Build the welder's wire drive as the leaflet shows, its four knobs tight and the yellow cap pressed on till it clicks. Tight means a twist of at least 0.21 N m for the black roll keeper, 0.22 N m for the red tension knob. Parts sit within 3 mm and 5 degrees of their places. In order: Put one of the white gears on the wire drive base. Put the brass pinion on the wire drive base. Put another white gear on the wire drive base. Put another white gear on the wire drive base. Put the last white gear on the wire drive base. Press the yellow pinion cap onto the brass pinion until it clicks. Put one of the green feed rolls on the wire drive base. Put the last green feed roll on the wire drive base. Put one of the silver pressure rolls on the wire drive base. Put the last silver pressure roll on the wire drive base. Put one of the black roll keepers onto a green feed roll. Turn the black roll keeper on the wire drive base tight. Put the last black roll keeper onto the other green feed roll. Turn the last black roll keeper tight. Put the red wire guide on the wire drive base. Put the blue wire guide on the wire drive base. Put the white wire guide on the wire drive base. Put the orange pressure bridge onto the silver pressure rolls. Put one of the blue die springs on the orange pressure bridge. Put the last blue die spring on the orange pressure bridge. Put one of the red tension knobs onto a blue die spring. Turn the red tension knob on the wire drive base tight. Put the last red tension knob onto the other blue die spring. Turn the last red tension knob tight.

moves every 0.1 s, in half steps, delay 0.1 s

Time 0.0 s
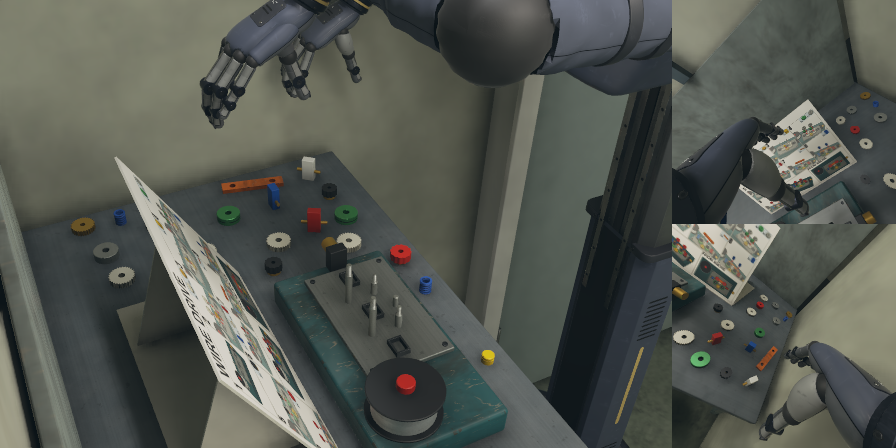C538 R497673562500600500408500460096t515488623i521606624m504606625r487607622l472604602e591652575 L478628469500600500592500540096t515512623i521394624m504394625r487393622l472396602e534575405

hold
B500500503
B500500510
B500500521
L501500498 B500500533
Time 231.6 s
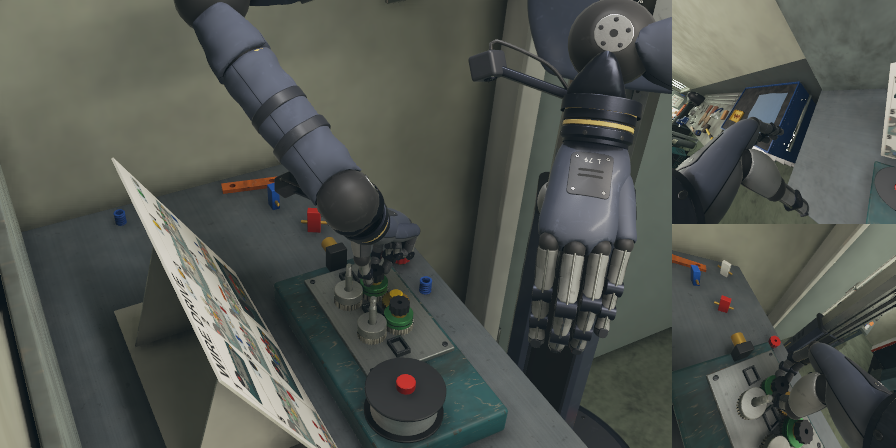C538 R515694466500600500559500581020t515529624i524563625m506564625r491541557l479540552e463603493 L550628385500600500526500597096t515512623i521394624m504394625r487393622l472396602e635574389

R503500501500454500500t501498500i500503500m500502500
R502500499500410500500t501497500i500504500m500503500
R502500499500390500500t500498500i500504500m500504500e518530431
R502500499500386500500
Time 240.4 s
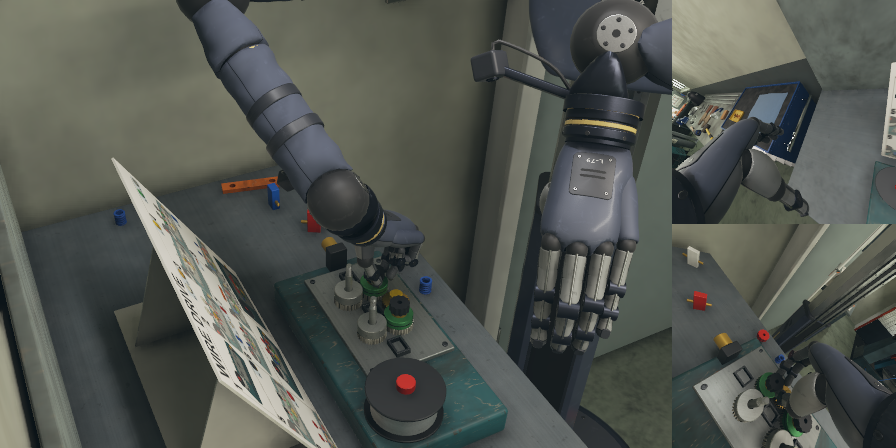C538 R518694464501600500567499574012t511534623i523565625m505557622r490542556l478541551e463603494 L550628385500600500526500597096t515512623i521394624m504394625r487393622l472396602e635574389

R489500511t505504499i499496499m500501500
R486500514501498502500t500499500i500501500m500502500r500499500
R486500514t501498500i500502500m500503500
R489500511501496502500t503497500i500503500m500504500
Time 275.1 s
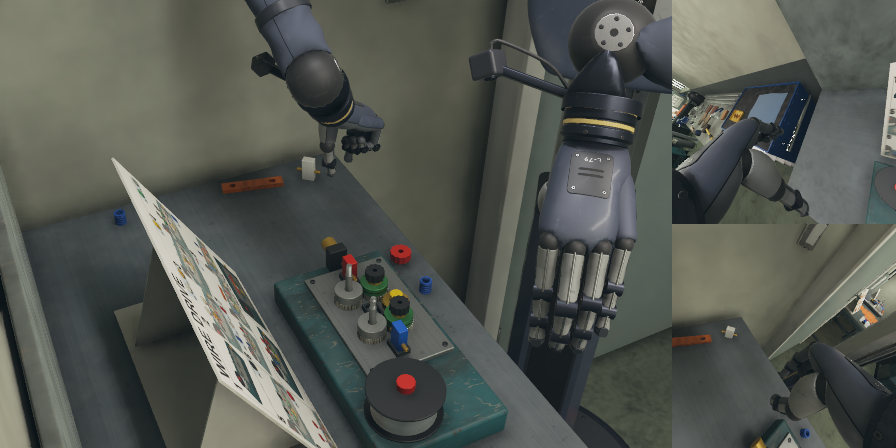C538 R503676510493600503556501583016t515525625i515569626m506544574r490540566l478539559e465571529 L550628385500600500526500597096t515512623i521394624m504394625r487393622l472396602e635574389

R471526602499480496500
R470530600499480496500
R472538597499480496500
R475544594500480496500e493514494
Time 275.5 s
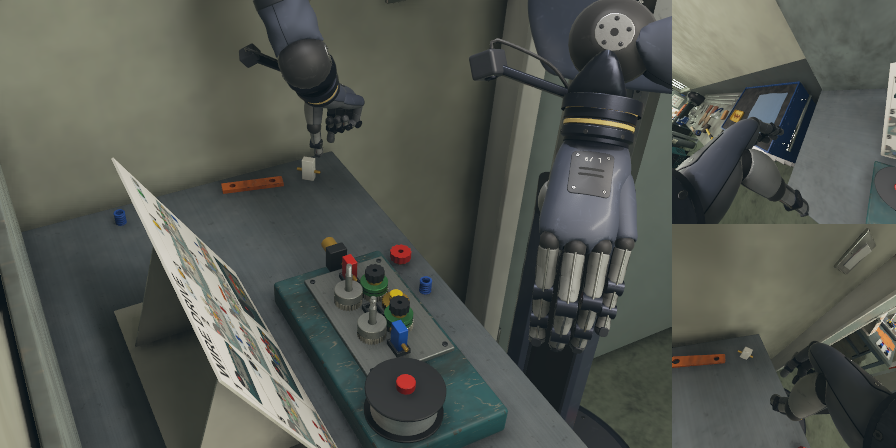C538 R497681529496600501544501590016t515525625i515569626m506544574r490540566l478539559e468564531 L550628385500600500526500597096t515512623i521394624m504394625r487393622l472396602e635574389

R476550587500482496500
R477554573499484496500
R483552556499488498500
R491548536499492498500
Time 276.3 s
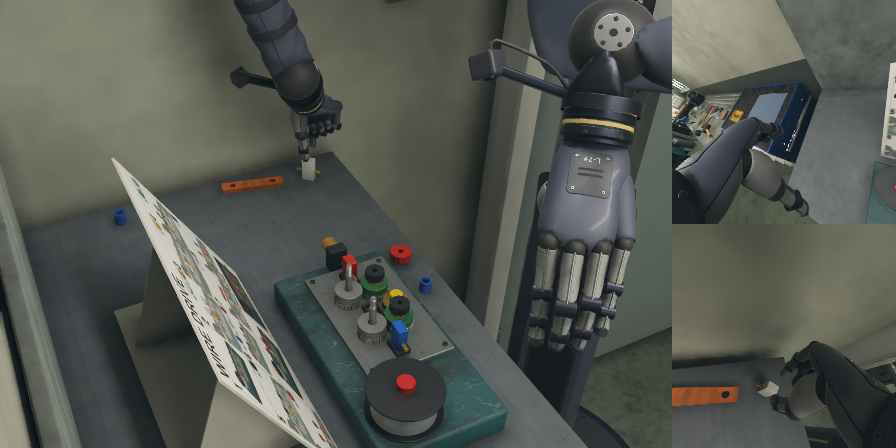C538 R490701555500600499526500596016t515525625i515569626m506544574r490540566l478539559e463579524 L550628385500600500526500597096t515512623i521394624m504394625r487393622l472396602e635574389

hold
hold
R500510500t500501500i500499500
R499524498t500506499i500494499
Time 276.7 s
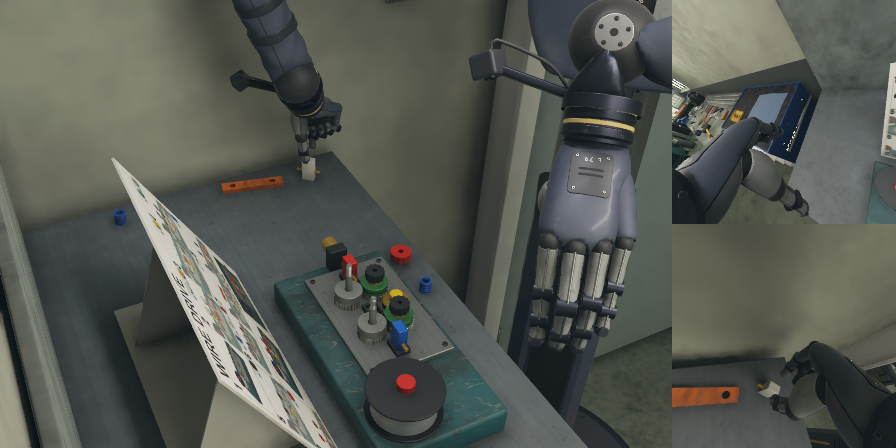C538 R489702555500600500526500597016t515525625i515569626m506544574r490540566l478539559e463579524 L550628385500600500526500597096t515512623i521394624m504394625r487393622l472396602e635574389

R499530498t500502500i500497500
R497528499t500505499i500495499m500500499
R500522500t500502500i500498500m500500501
R500516500501500502500t500504499i500496499m501500500
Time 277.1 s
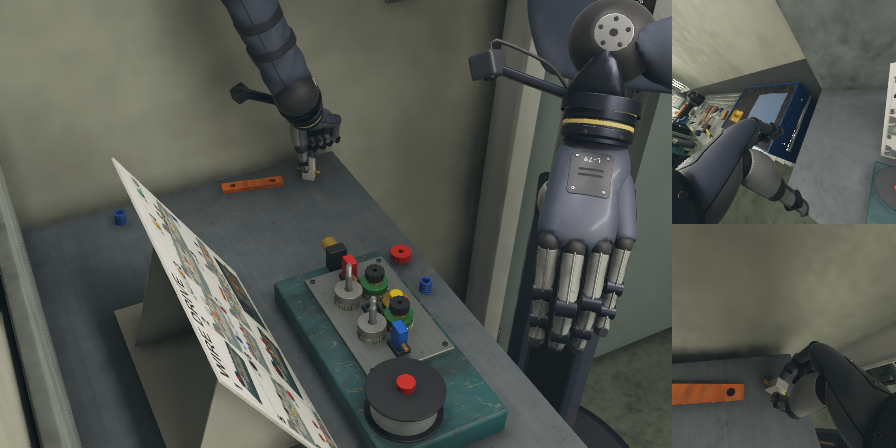C538 R489708555500600500526500597010t515529624i515565625m506544574r490540566l478539559e462585521 L550628385500600500526500597096t515512623i521394624m504394625r487393622l472396602e635574389

Rt500500501i500499500m500500501
Rt500503499i500497499m500500499
R500500500t500499501i500500501m499500500
Rt500503499i500498500
Rt500501501i500500501m500500501
Rt500504500i500495500
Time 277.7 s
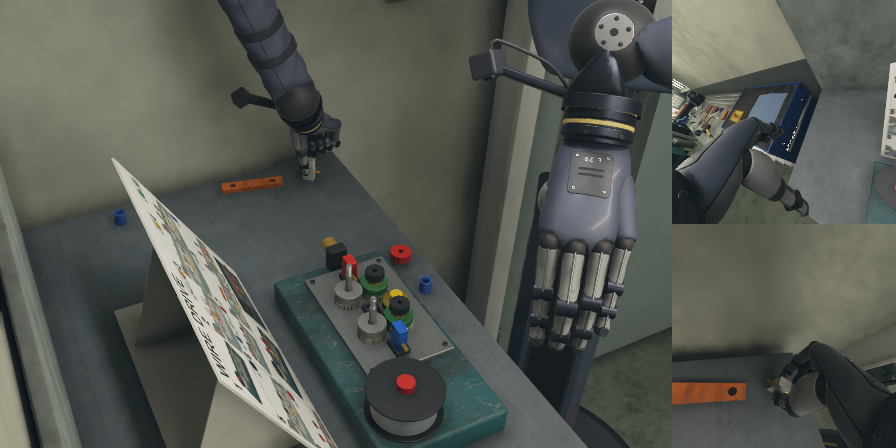C538 R489710555500600500526500597006t515532624i516562625m506543574r490540566l478539559e462588520 L550628385500600500526500597096t515512623i521394624m504394625r487393622l472396602e635574389

Rt500503500
Rt500505500i501494500
Rt500505499i501496499m500500499
Rt501510497i502491497m500500497r500501498l501500498
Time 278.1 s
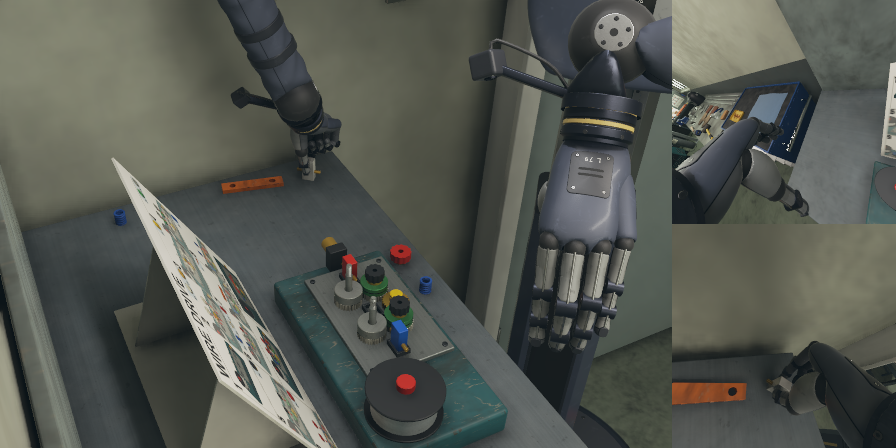C538 R489710555500600500526500597003t515534625i516560626m506543575r490540566l478539559e462588520 L550628385500600500526500597096t515512623i521394624m504394625r487393622l472396602e635574389

Rt501515494i502486494r500500497
Rm500500497l501500497
Rt501515495i502485495m500500497r500500497
Rt502515495m500500497r500500497l500500498
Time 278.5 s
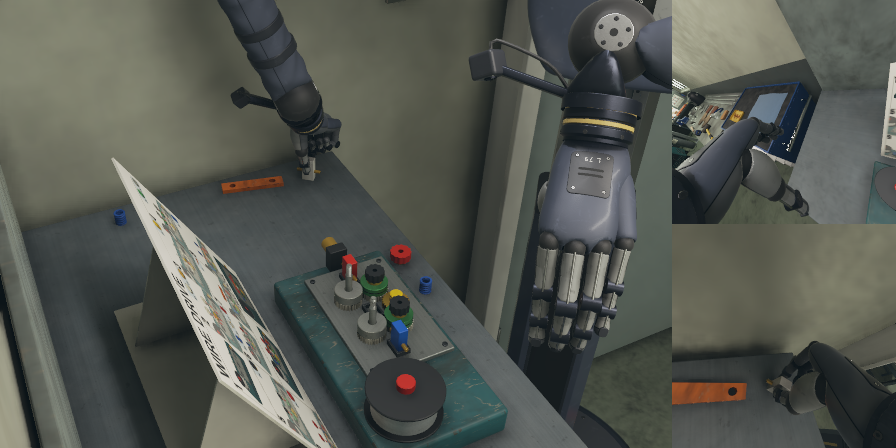C538 R489710555500600500526500597001t515535624i516559625m506544572r490540563l479540557e462588520 L550628385500600500526500597096t515512623i521394624m504394625r487393622l472396602e635574389

Rm500500497r500500497l500500498
hold
R502488499m500500497r500500497l500501498
R502470499
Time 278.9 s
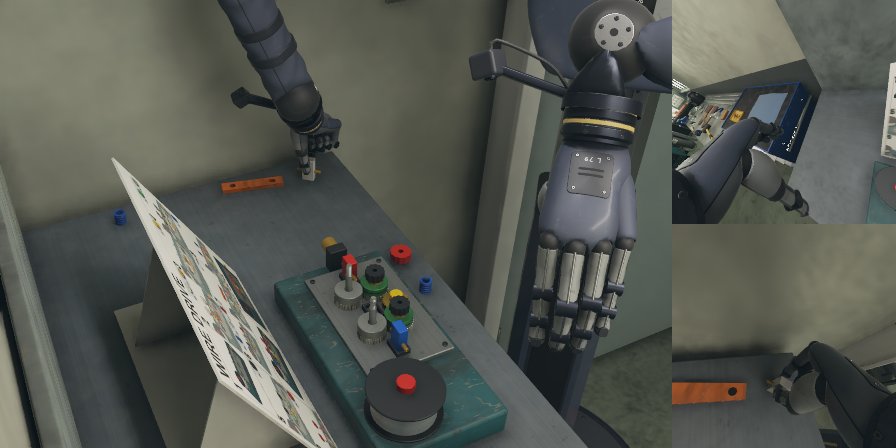C538 R489710555500600500526500597001t515535624i516559626m506544568r490540560l479540555e462588520 L550628385500600500526500597096t515512623i521394624m504394625r487393622l472396602e635574389

R502454495500502500500m500500497r500501498l500501498
R506446483500506500500
R512444459500510500500m500500497r499501499l500501498
R518448431498516501500
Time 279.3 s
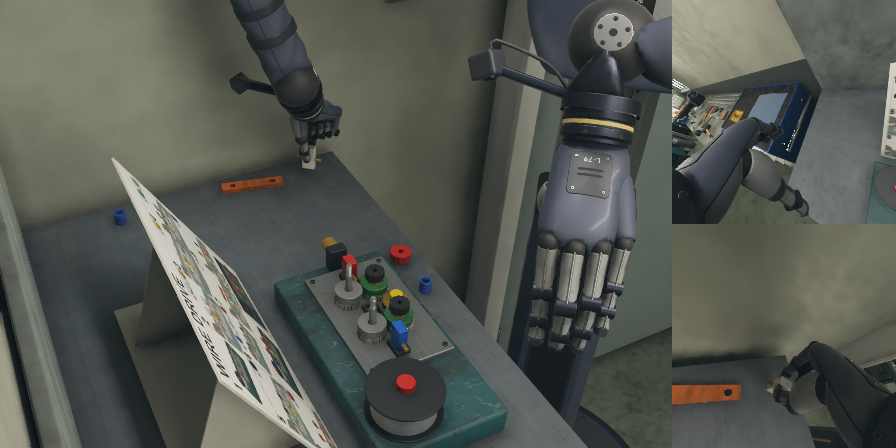C538 R490701553500600500528500596001t515535624i516559626m506544565r491541558l478541553e463578524 L550628385500600500526500597096t515512623i521394624m504394625r487393622l472396602e635574389

R523454411500522500500m500501498r500501499
R525462400500524500500
R527470393500526500500
R526474391500528500500r499501499
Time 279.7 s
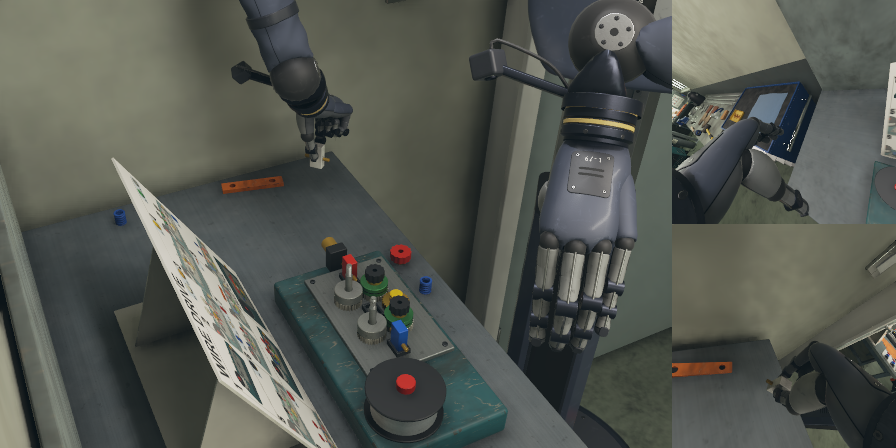C538 R494691536499600500541500591001t515535624i516559626m507545563r490542557l478542551e465570528 L550628385500600500526500597096t515512623i521394624m504394625r487393622l472396602e635574389

R528478390499528498500
R530480389497526499500
R528482390500526500500
R528482390500528500500
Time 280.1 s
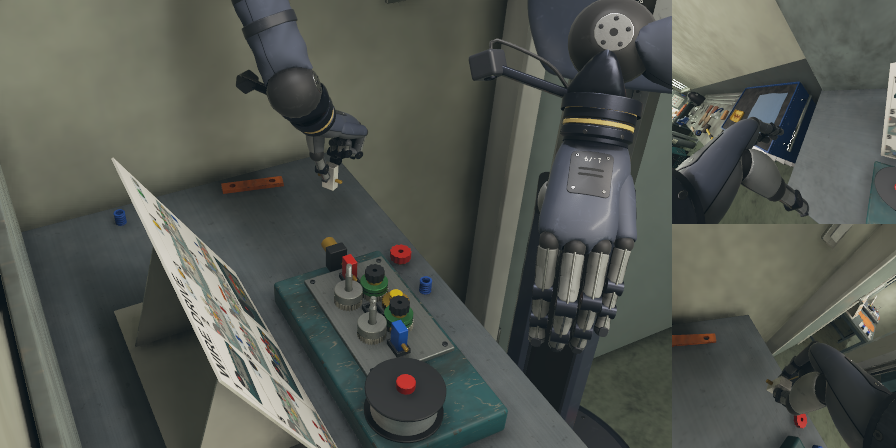C538 R500686513500600500558500581002t515535624i516559626m507545563r490542556l478542551e464573526 L550628385500600500526500597096t515512623i521394624m504394625r487393622l472396602e635574389

R528484390500528500500
R528488390498526501500
R527490388498526501500
R527492388499528498500
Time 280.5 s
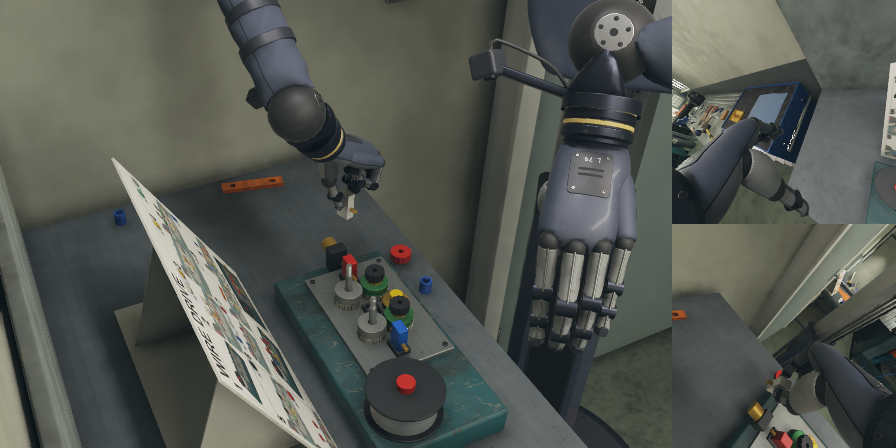C538 R506682490499600500573500568002t515535624i516559626m507545563r489542556l478542551e462581519 L550628385500600500526500597096t515512623i521394624m504394625r487393622l472396602e635574389

R528498392499528498500
R528504397498526501500
R524512409498522501500
R519522428498518501500
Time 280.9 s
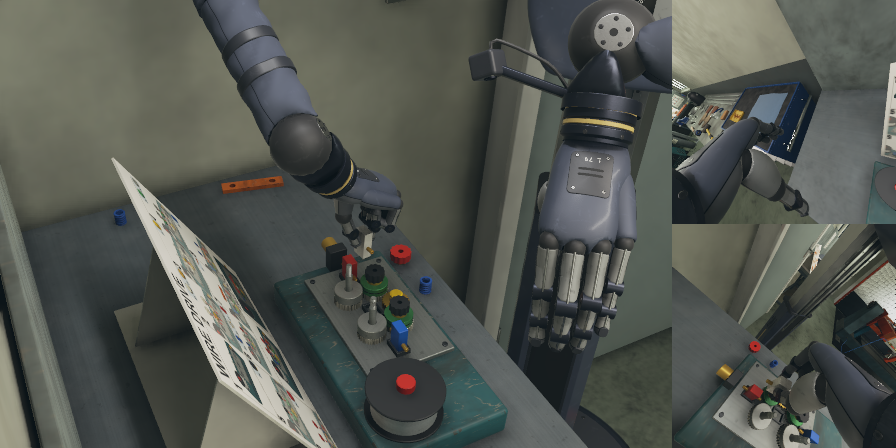C538 R512682467500600501585500552002t515535624i516559626m507545563r489542556l478542551e461592507 L550628385500600500526500597096t515512623i521394624m504394625r487393622l472396602e635574389

R511528453500512500500e503526458
R506528476
R503520490498502501500
Rt503515495i502485494r500501500
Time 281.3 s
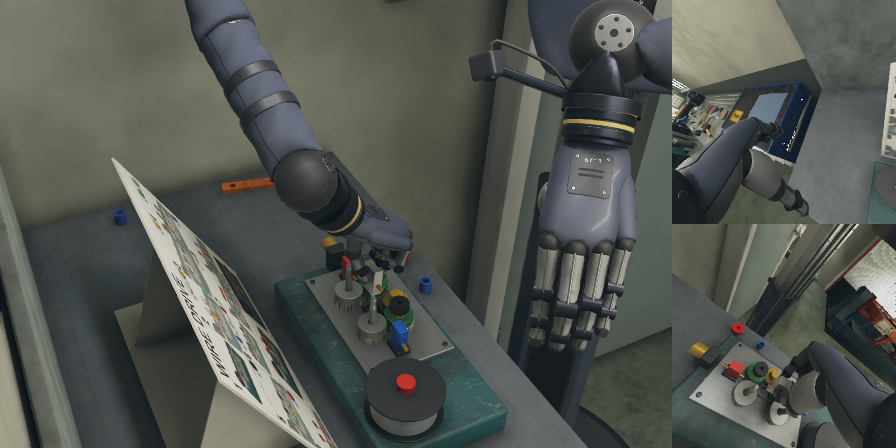C538 R515687455500600501590500544002t515535624i516559626m507545563r489542556l478542551e461598498 L550628385500600500526500597096t515512623i521394624m504394625r487393622l472396602e635574389

hold
hold
hold
R499500503499498498500
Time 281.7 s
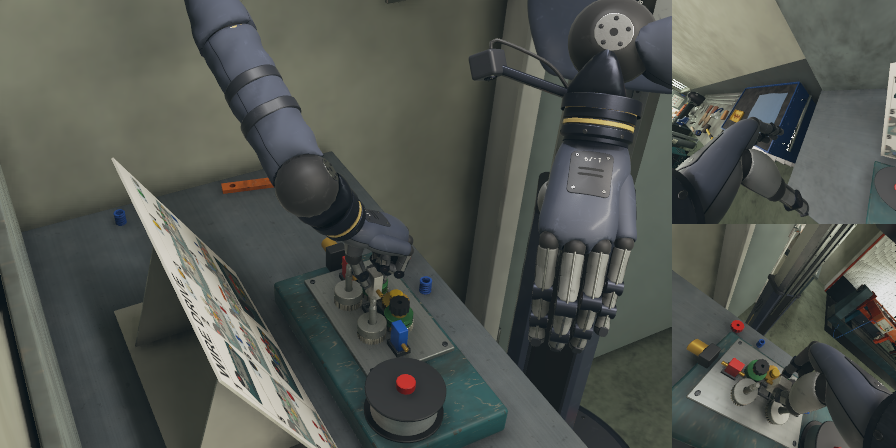C538 R515688455499600500590501543002t516535624i516559625m507545563r490543556l478542551e461599498 L550628385500600500526500597096t515512623i521394624m504394625r487393622l472396602e635574389

R499502503502498493500
R499506503
R501508502
R501510502
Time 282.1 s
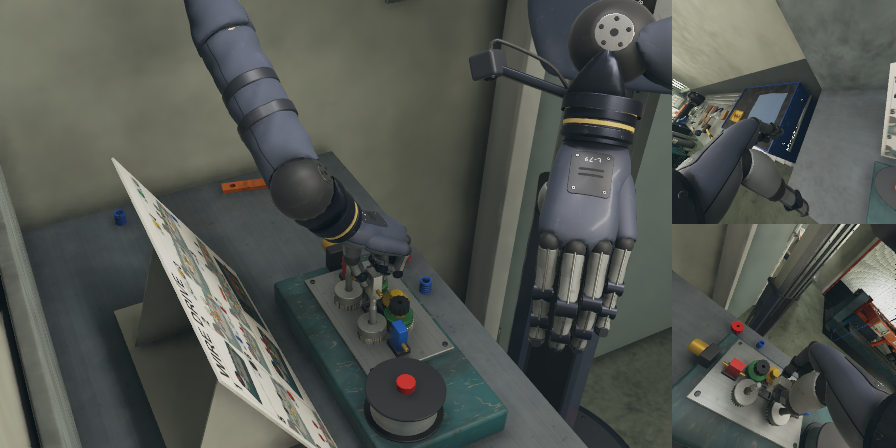C538 R515689456502600501590498544002t516535624i516559625m507545563r490543556l478542551e462599498 L550628385500600500526500597096t515512623i521394624m504394625r487393622l472396602e635574389

R500512500
R500512500
R500510500
R502510499
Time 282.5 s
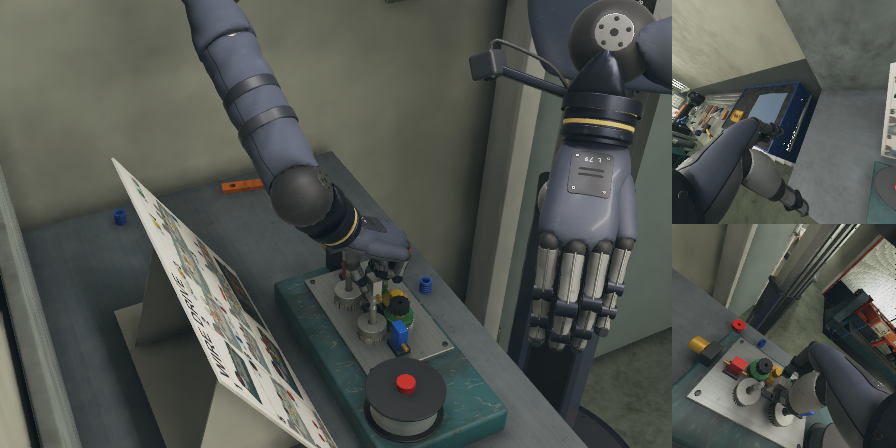C538 R515691456502600501590497544002t516535624i516559625m507545563r490543556l478542551e462600497 L550628385500600500526500597096t515512623i521394624m504394625r487393622l472396602e635574389

R502512499
R500512500
R500510500
R500510500
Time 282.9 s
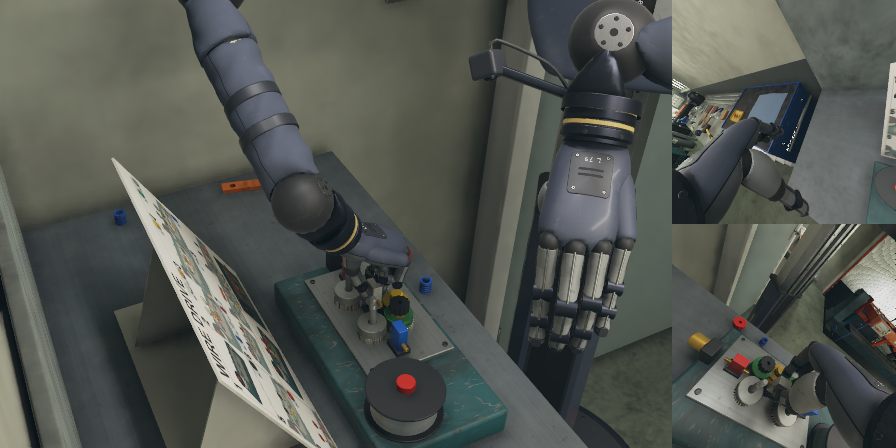C538 R515694456502600501590498544002t516535624i516559625m507545563r490543556l478542551e462601496 L550628385500600500526500597096t515512623i521394624m504394625r487393622l472396602e635574389

R500510500
R501510502
R500510500
R500508500
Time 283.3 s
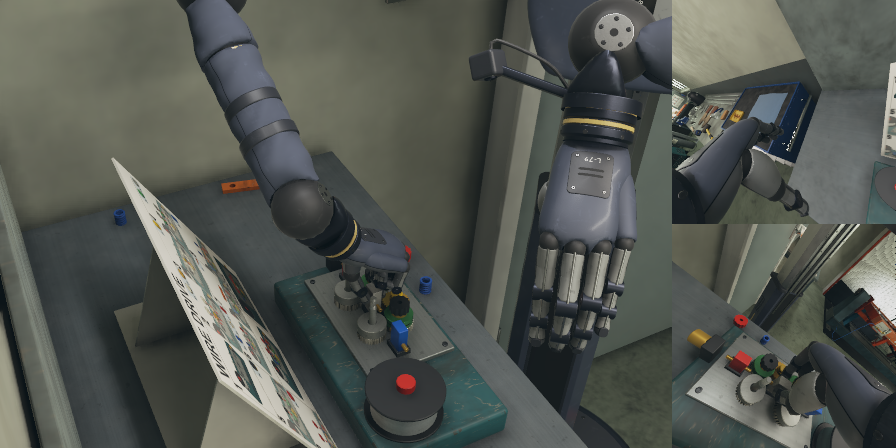C538 R515696456502600501590498544002t516535624i516559625m507545563r490543556l478542551e463603496 L550628385500600500526500597096t515512623i521394624m504394625r487393622l472396602e635574389

hold
hold
hold
Rt501507498i501492498
R500500500t500501500i500499500
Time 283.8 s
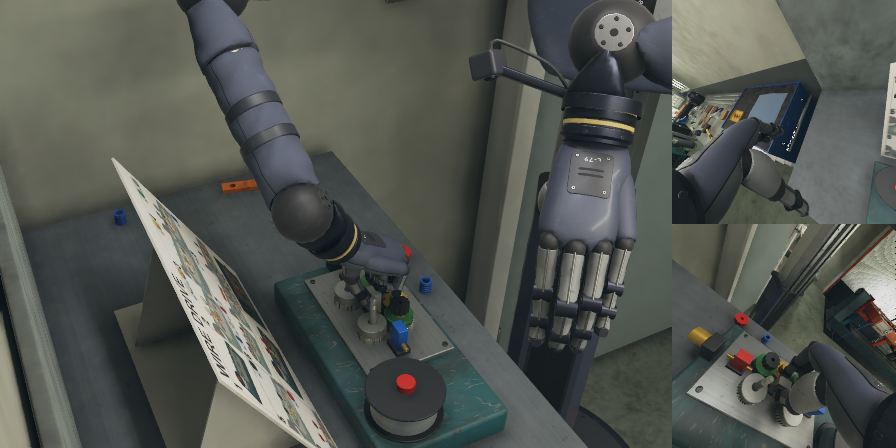C538 R515697456502600501590498544002t516535624i516559625m507545563r490543556l478542551e463603496 L550628385500600500526500597096t515512623i521394624m504394625r487393622l472396602e635574389

Rt500498500i500501500
Rt500497500i500502500
Rt500497500i499504500
Rt500497500
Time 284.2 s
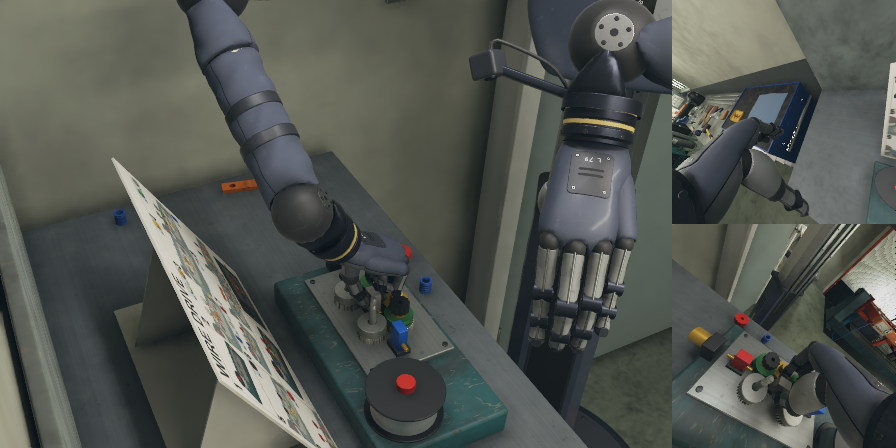C538 R515697456502600501590498544006t515532624i516561626m507545563r490543556l478542551e463603496 L550628385500600500526500597096t515512623i521394624m504394625r487393622l472396602e635574389

Rm500500502r500499502l500499501
Rt500498500i500502500m500497504r500500504l500500503
Ri500501499m500500505r500498506l500499503
Rm500498506r500499503l501498506
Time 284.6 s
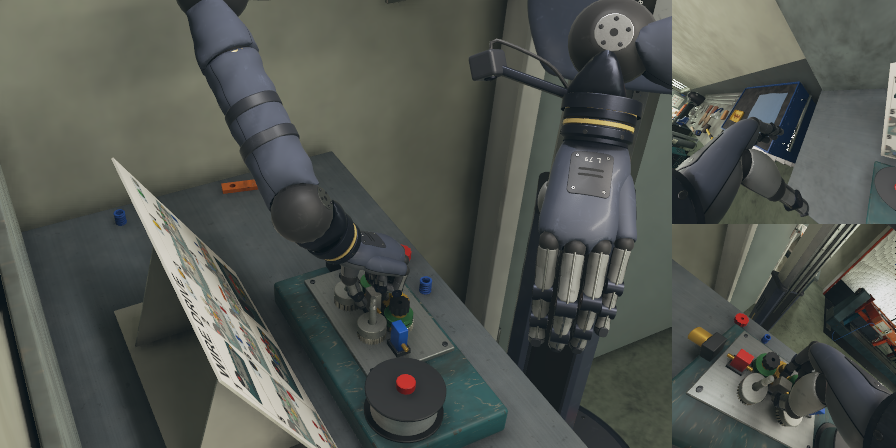C538 R515697456502600501590498544009t515530624i515565626m507543565r490542559l478541553e463603496 L550628385500600500526500597096t515512623i521394624m504394625r487393622l472396602e635574389

Rm500500507r500500502
Rr500500502l500500503
Rm500501504l500500502
Rr500500502
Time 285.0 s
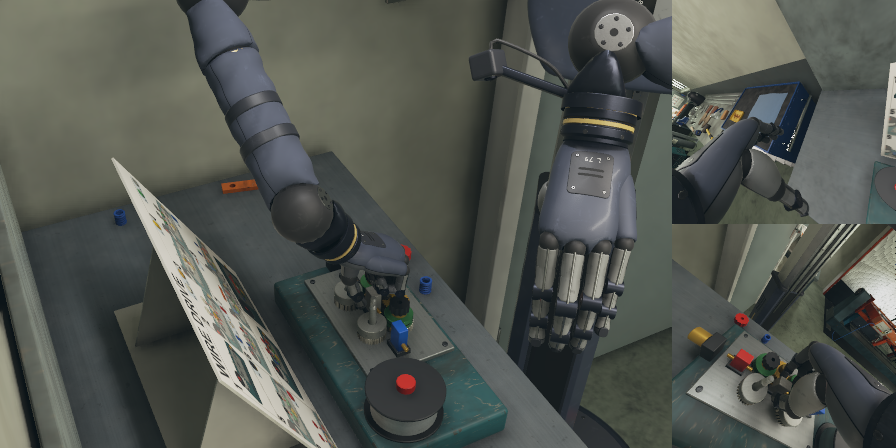C538 R515697456502600501590498544010t515529624i515565625m507543573r490541563l478540558e463603496 L550628385500600500526500597096t515512623i521394624m504394625r487393622l472396602e635574389

Rr500500502
Rl501500501
hold
R500494500r500499501
R500480500
R500474500r500499501
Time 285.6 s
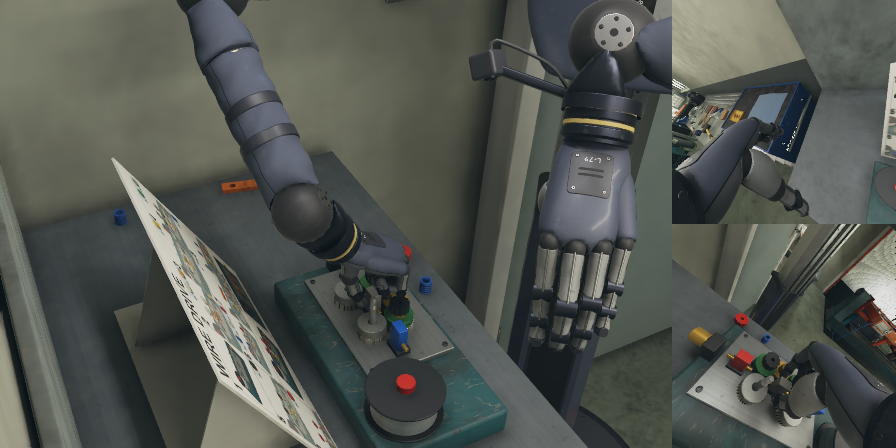C538 R515697456502600501590498544010t515529624i515565625m507543574r490541565l479539560e463603496 L550628385500600500526500597096t515512623i521394624m504394625r487393622l472396602e635574389

R501476502
R501484502
hold
hold
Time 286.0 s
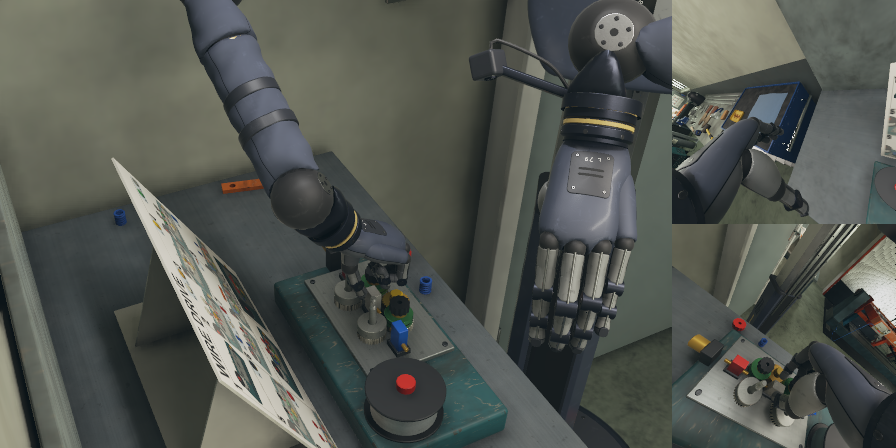C538 R515692456502600501590498544010t515529624i515565625m507543574r490540566l479539560e462601497 L550628385500600500526500597096t515512623i521394624m504394625r487393622l472396602e635574389

hold
R502500499t500498500i500502501
Rt500490502i499512503
Rt500476502i499526502
Rt500466499i500533498
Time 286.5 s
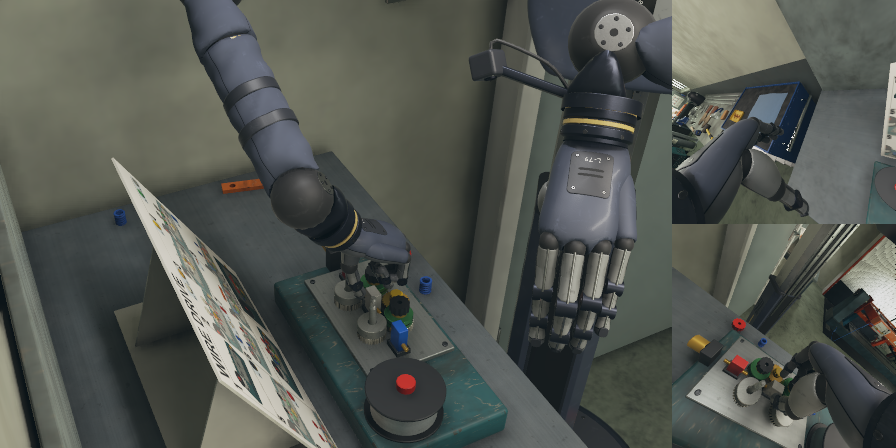C538 R515692456502600501590498544020t515523626i515573628m507543574r490540566l479539560e462601497 L550628385500600500526500597096t515512623i521394624m504394625r487393622l472396602e635574389

Rt500469497i501527496
hold
hold
hold
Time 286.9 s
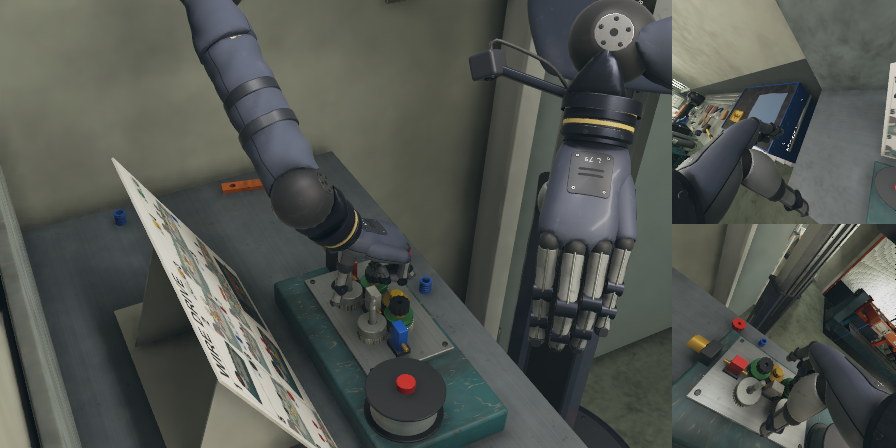C538 R515692456502600501590498544070t515489623i515604624m507543574r490540566l479539560e462601497 L550628385500600500526500597096t515512623i521394624m504394625r487393622l472396602e635574389

Ri500501500
R498492505500498500500t500512501i500492501
R494478511502494499500t500516501i500489502
R487470527503490501500t500514499i500488501
R479474545506482504500t500510493
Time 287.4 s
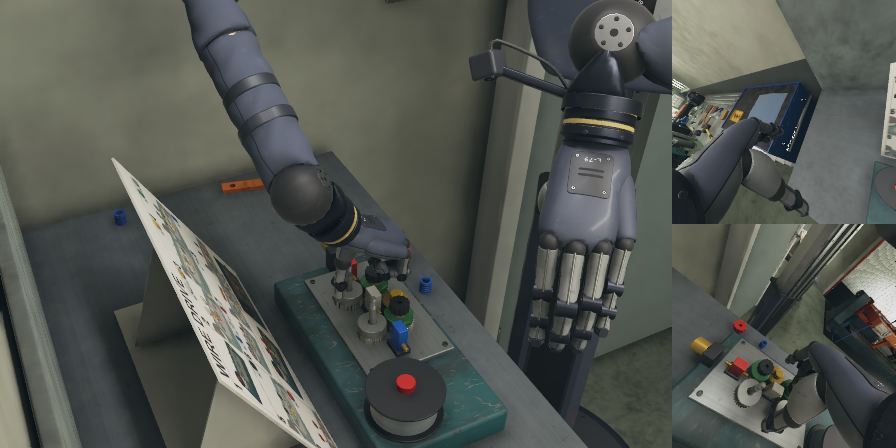C538 R514690457503600501589497546056t515498625i515595627m507543574r490540566l479539560e462599498 L550628385500600500526500597096t515512623i521394624m504394625r487393622l472396602e635574389

R471484563507474506500t501511486i500498498
R465494574509468505500t501510485i500495490
R461502582509466507500t501511489i500491485
R461508586507466508500t501510494i501490483
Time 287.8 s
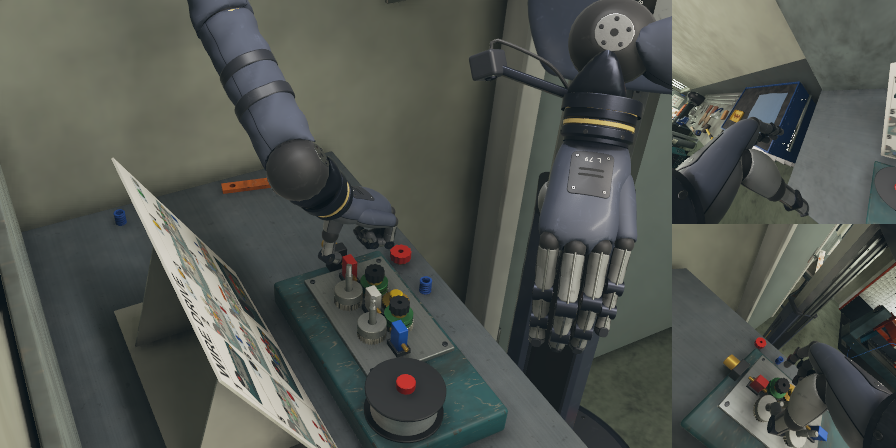C538 R508686469499600506580498561037t516514612i515588624m507543574r490540566l479539560e461595504 L550628385500600500526500597096t515512623i521394624m504394625r487393622l472396602e635574389

R461512586508466510500i501490490
R461514586508464510500t500503499i500494498
R463516586508464510500t500504499i500498499r500500499l500500499
R461516586506464510500t500498500i501497499r501500500l500500499
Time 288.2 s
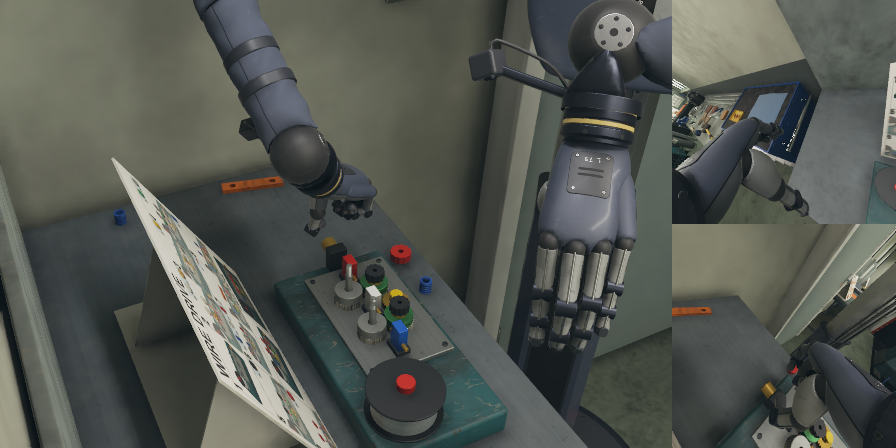C538 R499689487490599509561499579021t517523606i516575608m507543574r490540566l479539560e461591511 L550628385500600500526500597096t515512623i521394624m504394625r487393622l472396602e635574389

R461518586504464511500t500500501i501496499r500500501l500499500
R461520586504466511500t500498501i500498500r500500501l500500501
R463522586504466511500t500501499i500497499m500500499r500500499l501500500
R463522586504464511500t500501500i500499500m499500500r500500499
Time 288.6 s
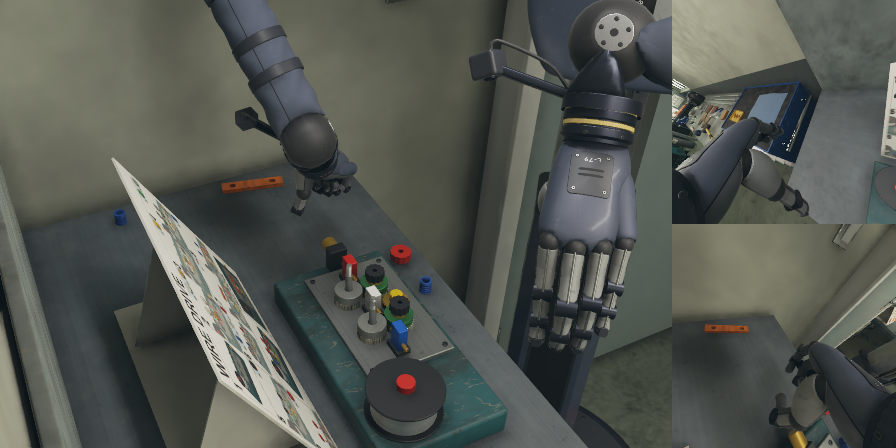C538 R491692504482598509542499591019t517523607i517571608m507543574r490540566l479539559e461587516 L550628385500600500526500597096t515512623i521394624m504394625r487393622l472396602e635574389

R463524586502464510500t500502499i500497499l500500499
R461526586500466511500t500499500i500500501m500500501l499500500
R462528588501466513500t500500501
R462532588501464513500t500500501r500500501l500500501
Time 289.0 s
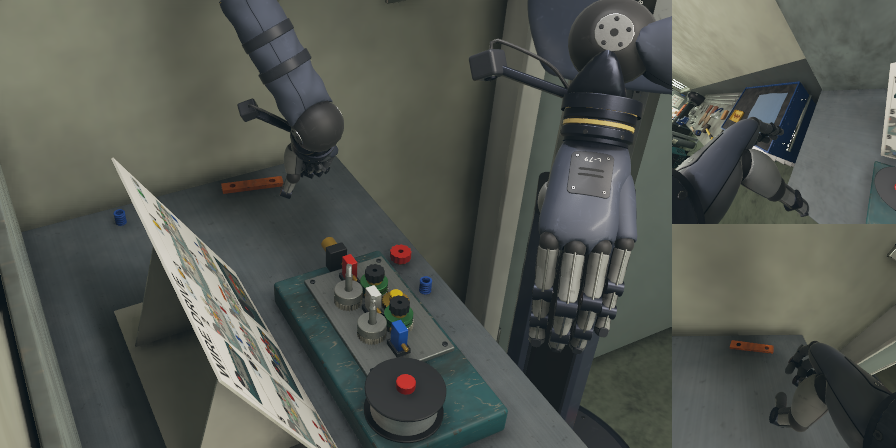C538 R481698524471596504514500599017t517524606i517569607m506543574r490540566l479539559e462586518 L550628385500600500526500597096t515512623i521394624m504394625r487393622l472396602e635574389

R462536584500466511500
R464540579499468509500l501500500
R471542567499472509500e504546488
R477542552498480507500e507552484
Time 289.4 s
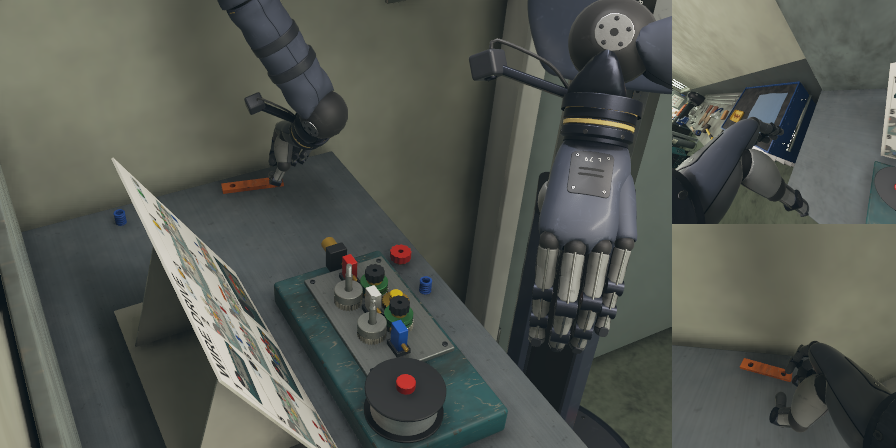C538 R473706542463593496489500599017t517524607i517570608m506543574r490540566l478539560e463592518 L550628385500600500526500597096t515512623i521394624m504394625r487393622l472396602e635574389

R484538530498488505500
R494530517501494502500
R498518507
R501508502
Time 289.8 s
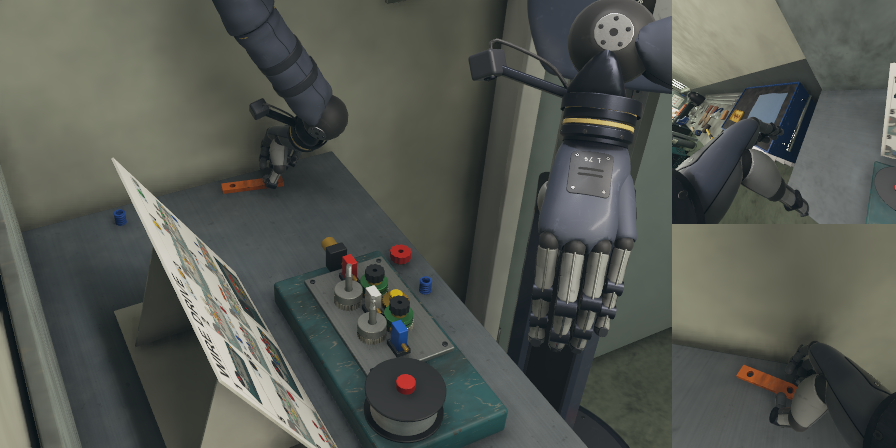C538 R469714549461592490478501597018t517524607i517570608m506543574r490540566l479539560e464602516 L550628385500600500526500597096t515512623i521394624m504394625r487393622l472396602e635574389

R502502499500500500500
hold
hold
R500510500
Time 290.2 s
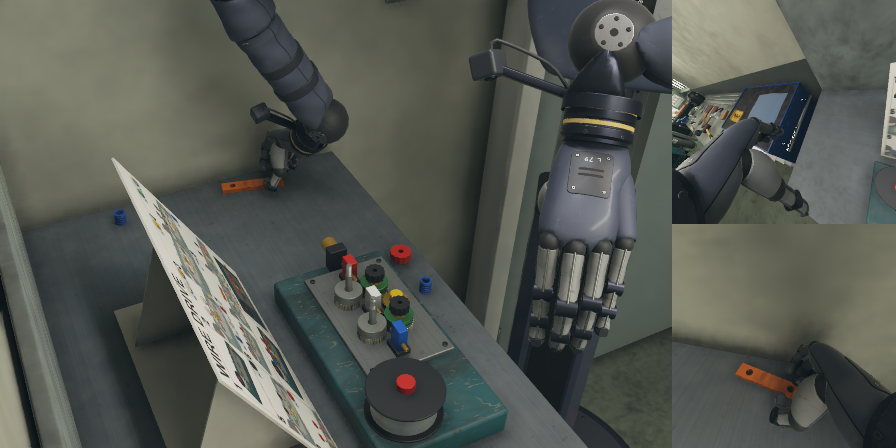C538 R469715549461592490477500597018t517524607i517570608m506543574r490540566l479539560e464603515 L550628385500600500526500597096t515512623i521394624m504394625r487393622l472396602e635574389

R500520500t500501500i500499500
R500522500t500503499i500497499m500500499r500500499
R502516499t500502500i500498500m499500500
R500508500501500502500t500503499i500497499m500500499
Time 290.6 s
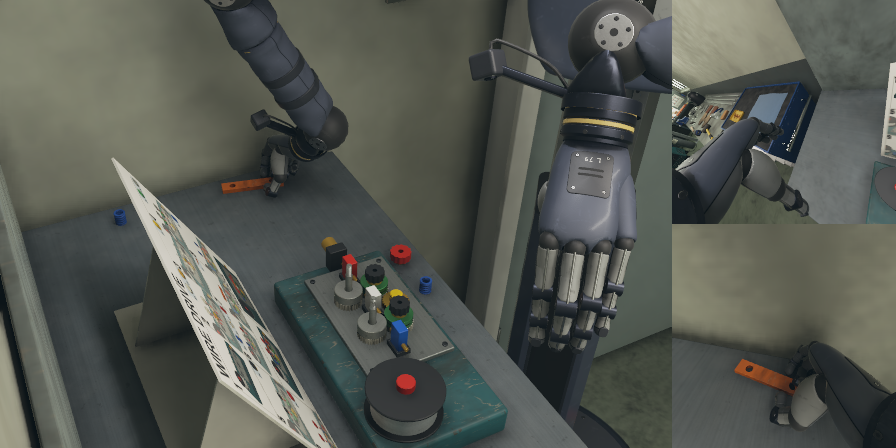C538 R469718550461592491477500597016t517525607i517569608m506543574r490540566l479539560e465606514 L550628385500600500526500597096t515512623i521394624m504394625r487393622l472396602e635574389

Rt501506498i501495498m500500497r500500497l500500498
Rt500508498i501493497l501500497
R500502500t500507498i501494498m500500497r500500497
Rt500504499m500500497r500500497l501501497
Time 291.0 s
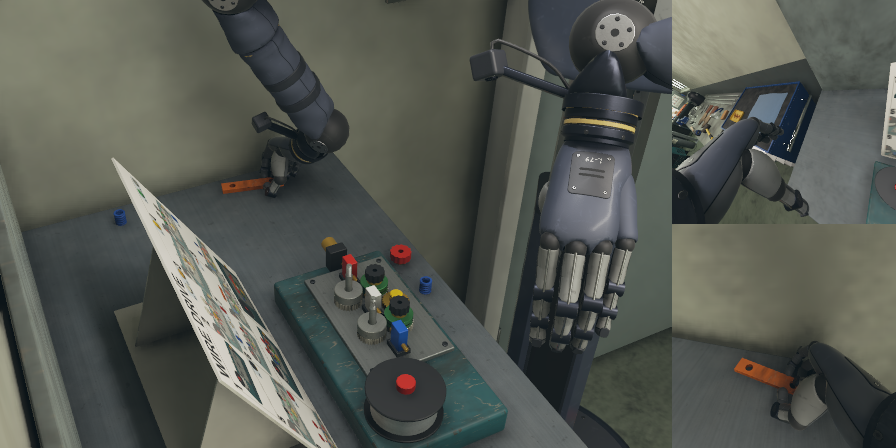C538 R469719550460591491478500597009t518530605i518564606m506543571r490540563l479539557e465607514 L550628385500600500526500597096t515512623i521394624m504394625r487393622l472396602e635574389

Rt500504499i501495499m500500497r500500497
Rt500505498i501494498m500500497r500500497l500500498
Rt500507498i501492498m500500497r500500497l500500498
Rm500500497l500500498
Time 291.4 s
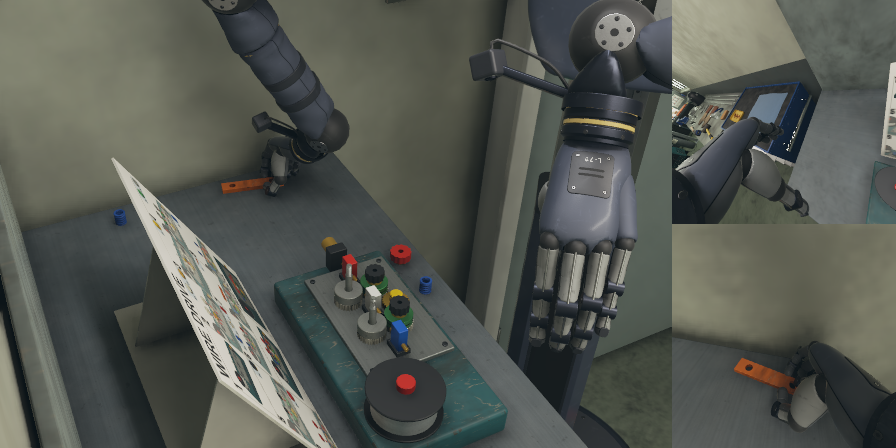C538 R469719550460591491478500597008t518531605i518564607m506544567r491540560l479540554e465607514 L550628385500600500526500597096t515512623i521394624m504394625r487393622l472396602e635574389

Rm500500497r500501498l500501498
R500498500t501508497
R499482498m500501498r499501499l500501499
R501464497t500506497i501493497r499501499l500501499
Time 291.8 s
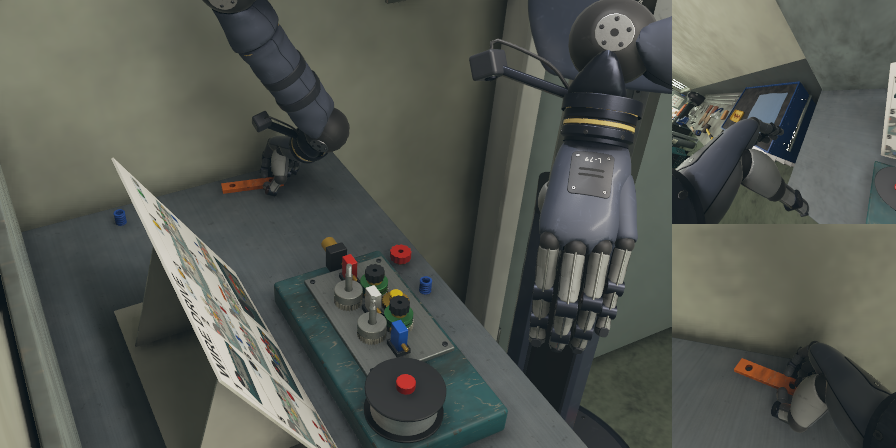C538 R469719550460591491477500597008t518531606i518564607m506544564r491541558l479540552e465607514 L550628385500600500526500597096t515512623i521394624m504394625r487393622l472396602e635574389

R509452486500508500500t500504498i501496498
R523450472500516500500t500503499i501497499r500502499
R536458454500524500500
R545472439500530500500t500504499i500496498
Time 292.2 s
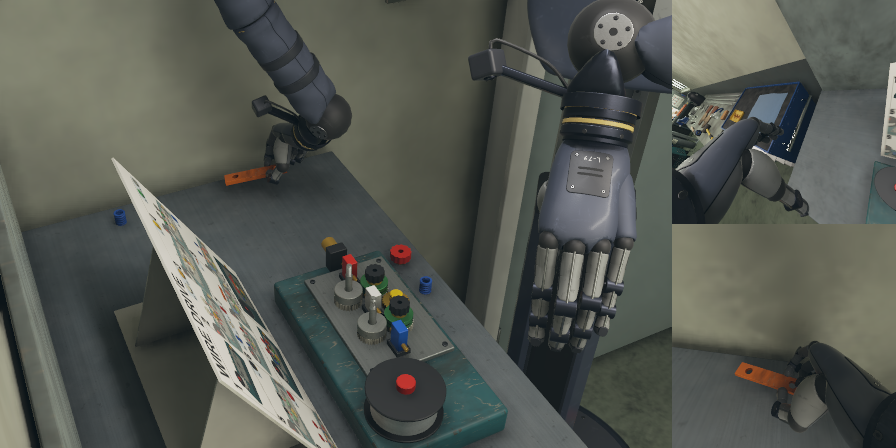C538 R472709546460591494485500599008t518531606i518564608m506545563r490542557l478541551e463598516 L550628385500600500526500597096t515512623i521394624m504394625r487393622l472396602e635574389

R549486429500536500500t500505498i500495497
R552494426500538500500i501494497
R553502427500538500500t501507497i501493497
R550512431500536500500
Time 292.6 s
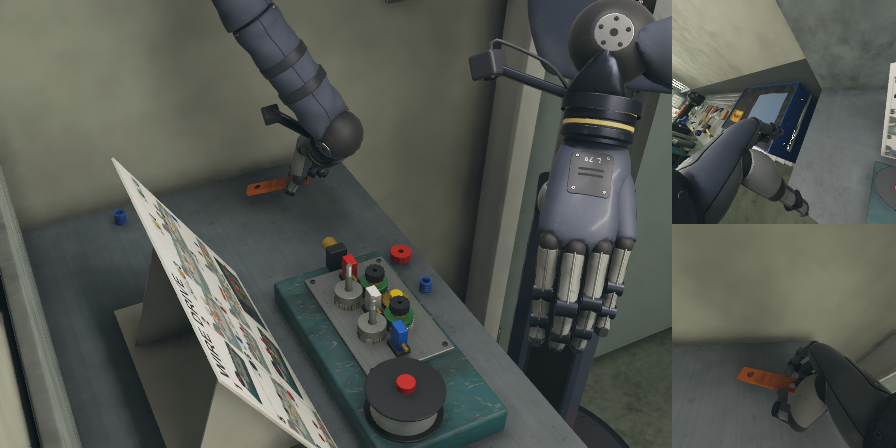C538 R483706531460591505512500599008t517531606i518564607m506545563r490543556l478541551e463597514 L550628385500600500526500597096t515512623i521394624m504394625r487393622l472396602e635574389

R540524443500530500500t501508496i501492496
R531532458500522500500t500507497i501493497r500501499
R518532476498514501500t501504498i501496498m500501499
R508526488t500503499i500497499m500501500
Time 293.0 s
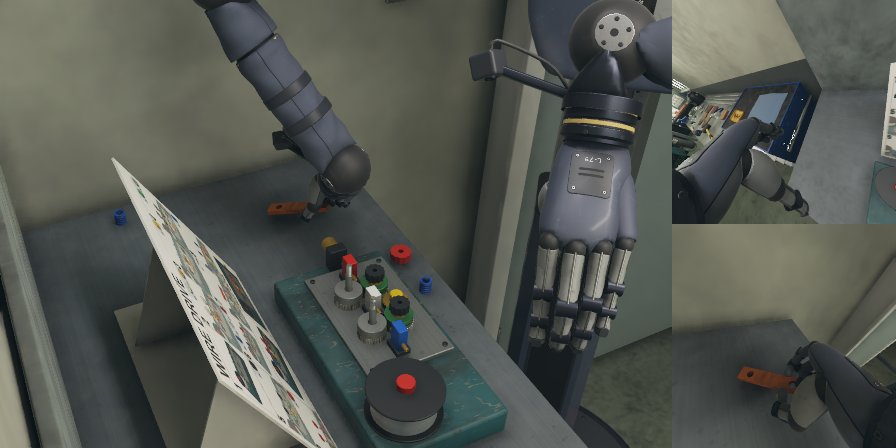C538 R491711520461591513531500595008t517531606i518564608m506545563r490543556l478541551e464604508 L550628385500600500526500597096t515512623i521394624m504394625r487393622l472396602e635574389

R503516497m500500501r500499501
R500506500500500500500i501497498
Rl500500501
Rt501504499i501495498
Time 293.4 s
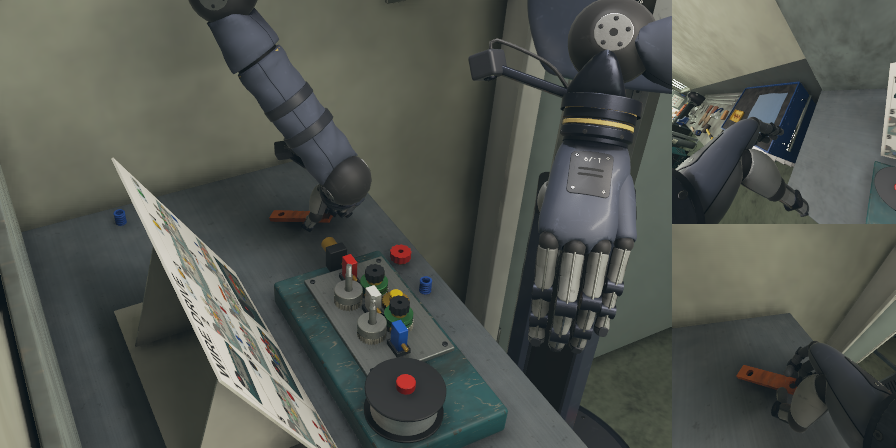C538 R492714520461591513533500595009t517531606i518564608m506545564r490542557l478541551e464608506 L550628385500600500526500597096t515512623i521394624m504394625r487393622l472396602e635574389

hold
R500508500
R501516502
R503518501
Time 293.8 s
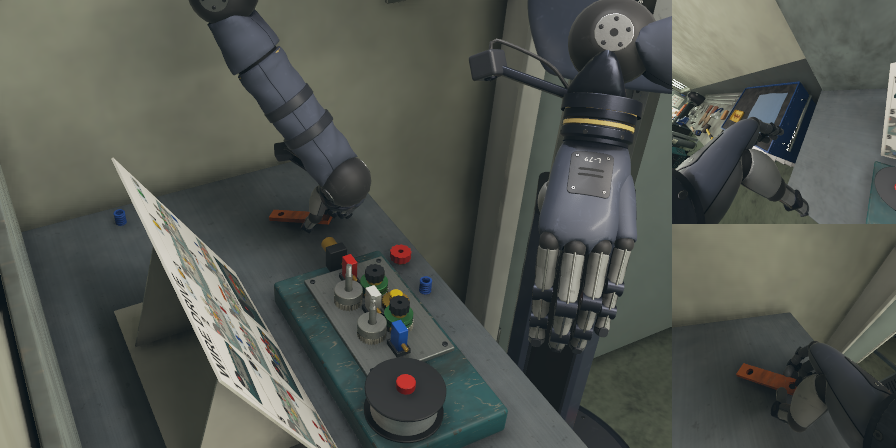C538 R492715520461591513533500595009t518530607i518563608m506545564r490542557l478541552e465608506 L550628385500600500526500597096t515512623i521394624m504394625r487393622l472396602e635574389

R502516499
R500512500
R500508500t500503499i501497499
R500504500t500501500i500499500
